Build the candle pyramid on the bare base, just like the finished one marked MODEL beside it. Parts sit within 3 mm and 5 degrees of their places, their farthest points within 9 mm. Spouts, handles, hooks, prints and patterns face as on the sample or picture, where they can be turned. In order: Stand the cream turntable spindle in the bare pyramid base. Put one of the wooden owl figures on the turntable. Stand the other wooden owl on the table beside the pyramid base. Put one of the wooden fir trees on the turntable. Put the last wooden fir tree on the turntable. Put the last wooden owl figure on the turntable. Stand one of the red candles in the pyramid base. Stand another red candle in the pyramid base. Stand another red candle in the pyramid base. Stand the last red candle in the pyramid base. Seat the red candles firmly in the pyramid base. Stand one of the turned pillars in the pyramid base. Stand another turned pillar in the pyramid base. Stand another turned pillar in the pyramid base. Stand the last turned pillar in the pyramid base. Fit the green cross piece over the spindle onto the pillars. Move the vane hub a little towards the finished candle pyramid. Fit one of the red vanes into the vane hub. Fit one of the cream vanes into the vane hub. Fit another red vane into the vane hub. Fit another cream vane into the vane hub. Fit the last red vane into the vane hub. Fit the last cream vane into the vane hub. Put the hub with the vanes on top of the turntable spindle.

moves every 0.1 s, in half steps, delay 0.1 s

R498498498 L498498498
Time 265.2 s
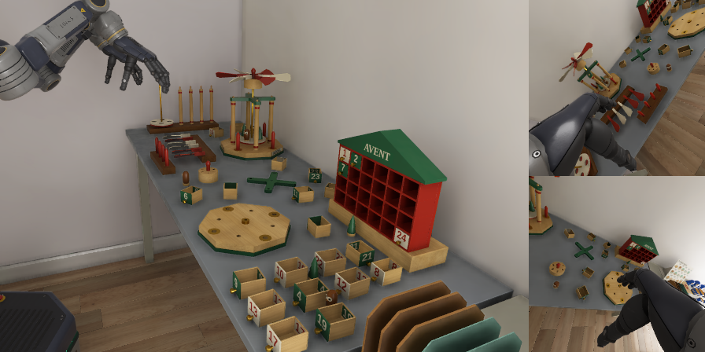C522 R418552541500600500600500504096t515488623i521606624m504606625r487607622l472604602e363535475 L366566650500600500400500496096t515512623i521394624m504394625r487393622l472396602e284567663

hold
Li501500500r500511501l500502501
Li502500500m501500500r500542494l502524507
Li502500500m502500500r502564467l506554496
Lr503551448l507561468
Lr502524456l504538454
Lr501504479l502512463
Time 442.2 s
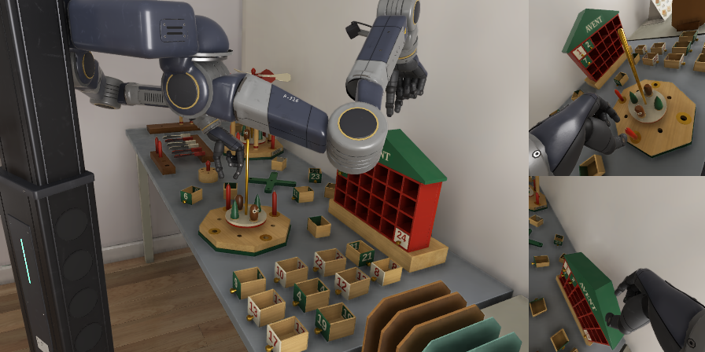C522 R577550489500600500557500582022t515521624i515573626m507543574r490540566l479539559e538547411 L478609526499599483400501509013t515473625i515434625m506456575r490460566l479461560e380562570

L497500492520500498500
L496500496510500499500
hold
L498498500
hold
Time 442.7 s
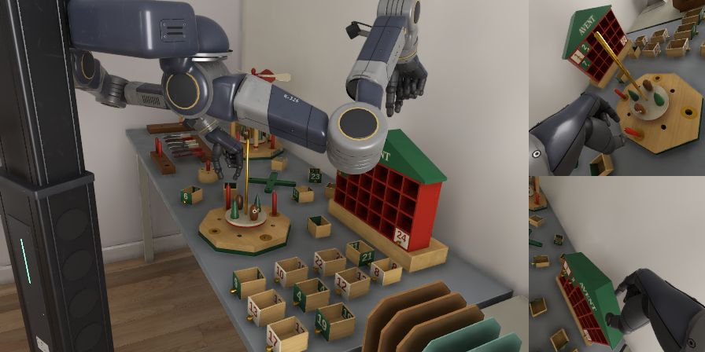C522 R577550489500600500557500582022t515521624i515573626m507543574r490540566l479539559e538547411 L478609525500600498400501509013t515473625i515434625m506456575r490460566l479461560e384561570

L498500500t500497499i500502500
L498512500502500500500t500494499i500503500m500500499l500500499e502500500
L498524500502498500500t500498500i500502500e500508498
L498526500t500497499i500503499e498514496
L496522498t500499500i500503500m500500501e496512496
L496514500t500497500i500503500m500500501
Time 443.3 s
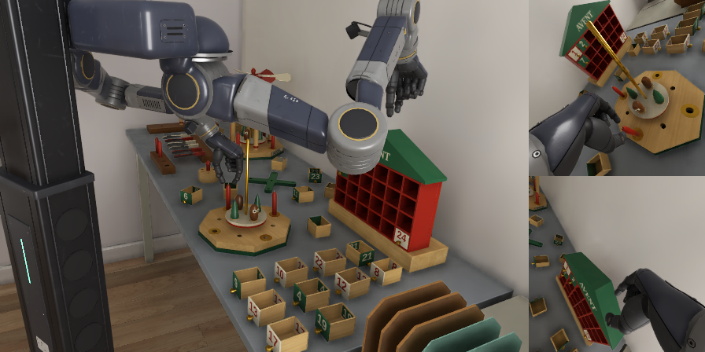C522 R577550489500600500557500582022t515521624i515573626m507543574r490540566l479539559e538547411 L478613525500600499400500508008t515469624i515436625m507456574r490460566l478461559e384563569

L498506500i500503501
Lt500497500i500504500
Lt500497500i501505500
Lt500497500i501505500
Lt500497500i501505500
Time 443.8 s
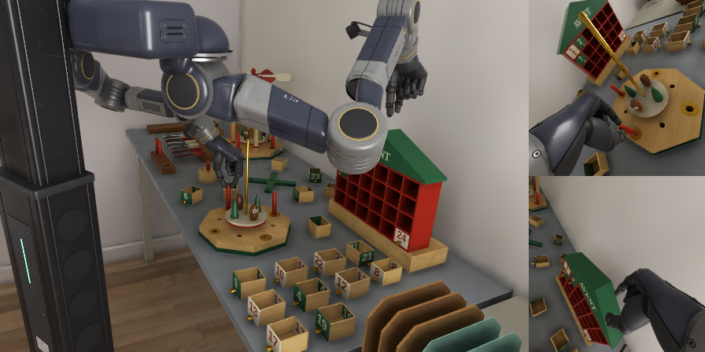C522 R577550489500600500557500582022t515521624i515573626m507543574r490540566l479539559e538547411 L478615525500600499400500508002t515466624i516442625m507456575r490460566l478461559e384564569

Lt500496500i500501500
Lt500499500i500503499
Lt500495498i501507497m500500498r500500499l501500499
Lt501491497i502512496m500500497r500500497l501500497
L496502500t501487495i502514494m500500497
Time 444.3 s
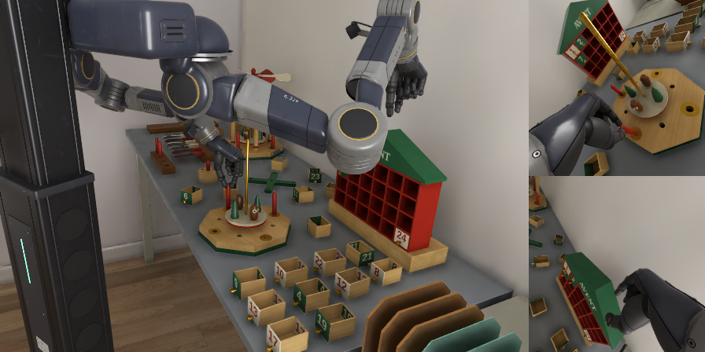C522 R577550489500600500557500582022t515521624i515573626m507543574r490540566l479539559e538547411 L478615525500600499400500508000t515464624i516445625m507456574r490460565l479461559e384563569

L496512500t502478491i504521490m500500497r500500497
L494522500t503474488i505525487m500500497r500500497l500500498
L492532501m500500497l500500498
L492540503m500500497r500500497l501499498
L492542503m500500497r500499497l501499498
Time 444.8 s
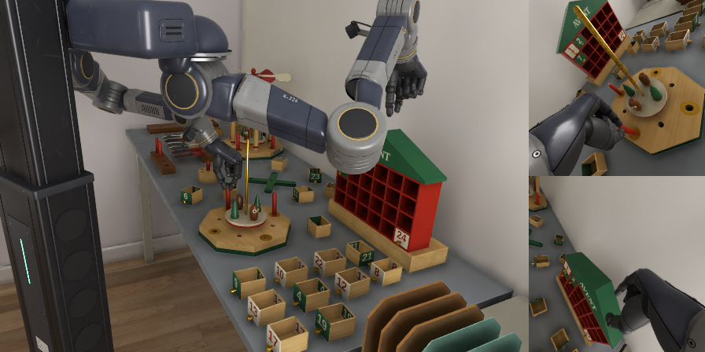C522 R577550488500600500557500582022t515521624i515573626m507543574r490540566l479539559e538547411 L478618525501600499400501508000t515463623i516446625m507456569r490460561l479460555e383565568

L490542503i505525487m500500497l500499498
L490542503
L490542503m500500497r500499498l500499498
hold
hold
L492528503m500499498r499499499
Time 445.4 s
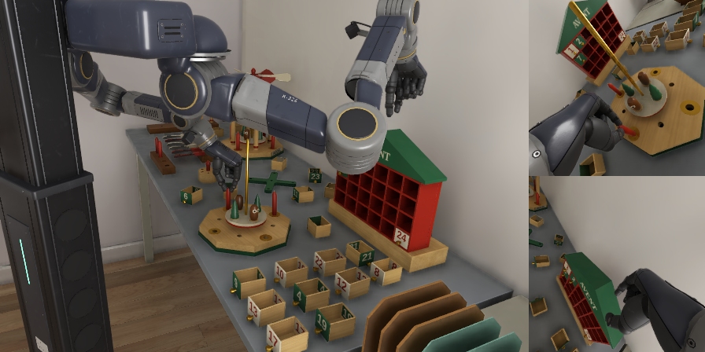C522 R577550488500600500557500582022t515521624i515573626m507543574r490540566l479539559e538547412 L478619525503600499400503508000t514462623i516445625m507456564r490459557l479459552e382567567

L494516502
L498508500
L498502500t503481493i504520491
L496500500t501493498i501507498
Lt500501500i500499500m500500501
